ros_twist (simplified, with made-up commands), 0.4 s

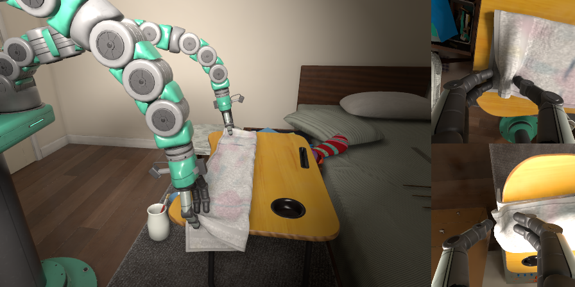R 758 -333 279, 21 -5 -98, 22 98 0, 34, tips 0 -26 145, 12 25 146, -12 25 147. L 878 233 278, 21 -1 -98, -4 -100 0, 35, tips 0 26 145, 12 -25 146, -12 -25 147. Camera 782 -837 661, 3 92 -38, 100 -4 -1

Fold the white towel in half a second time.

right_twist: {linear: {x: 0.000, y: 0.000, z: 0.032}, angular: {x: 0.00, y: 0.00, z: 0.00}}
right_gripper: {position: 0.035}
right_thumb: {thumb_x: 0.000, thumb_y: 0.000, thumb_z: 0.000}
right_index: {index_x: 0.000, index_y: 0.000, index_z: 0.000}
right_middle: {middle_x: 0.000, middle_y: 0.000, middle_z: 0.000}
left_twist: {linear: {x: 0.000, y: 0.000, z: 0.031}, angular: {x: 0.00, y: 0.00, z: 0.00}}
left_gripper: {position: 0.058}
left_thumb: {thumb_x: 0.000, thumb_y: 0.035, thumb_z: 0.001}
left_index: {index_x: 0.000, index_y: -0.035, index_z: 0.000}
left_middle: {middle_x: 0.000, middle_y: -0.033, middle_z: 0.000}
